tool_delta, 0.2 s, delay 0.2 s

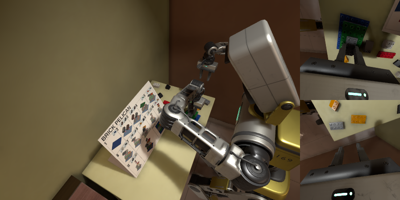R 301 696 812, 0 100 0, -82 0 57, 40. L 192 781 606, 0 100 0, -82 0 58, 24. Base. Camera 851, -6 73 68, 100 8 0

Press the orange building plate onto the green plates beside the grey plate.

R500500500 L500500499501499500515 B500500500
